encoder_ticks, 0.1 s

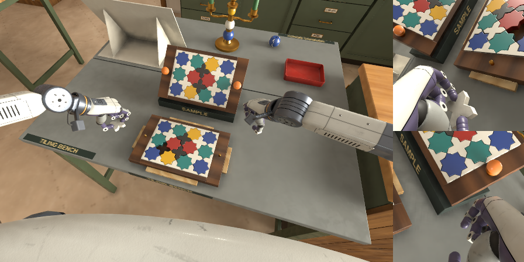R joints 62 45 -86 107 40 -53 49, 541 -123 60, -1 0 -100, 90 43 0, 24, tips 16 20 107, 16 74 107, 6 44 74, -10 40 66, -21 39 59. L joints 58 79 -86 105 96 -31 -31, 470 348 55, 0 0 -100, -70 71 0, 15, tips 18 -26 107, 17 -66 108, 6 -45 63, -10 -42 56, -22 -41 51. Torso joints 752. Head 8 57. Camera 119 10 630, 53 8 -84, 15 -99 0
2755,2564,1069,3264,2500,1446,2601,24,16,20,107,16,74,107,6,44,74,-10,40,66,-21,39,59,2706,2944,1071,3238,3139,1699,1699,15,18,-26,107,17,-66,108,6,-45,63,-10,-42,56,-22,-41,51,752,2144,2700

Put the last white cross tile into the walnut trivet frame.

2766,2583,1082,3192,2546,1483,2554,23,16,20,106,16,74,108,6,44,74,-10,40,65,-21,39,59,2704,2919,1064,3312,2999,1696,1845,0,19,-43,99,21,-48,99,6,-45,63,-10,-43,56,-21,-41,51,752,2144,2700
